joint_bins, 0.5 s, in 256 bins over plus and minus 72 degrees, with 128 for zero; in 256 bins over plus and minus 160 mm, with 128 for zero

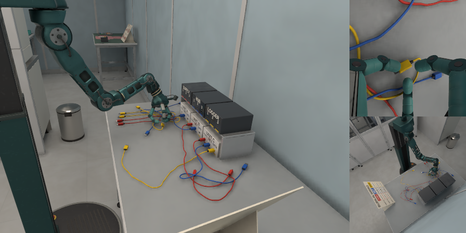R joints -11 23 86 -24 -83 162, 529 -39 24, -15 -57 -81, -94 -17 30, 30, tips 0 -22 136, 19 11 136, -22 13 137. Torso joints 663. Base. Camera -25 -1034 596, 48 77 -42, 85 -52 3

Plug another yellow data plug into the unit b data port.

126 130 128 127 125 129 49 128 128 128 128 128 128 131 127 127 128 128 128 128
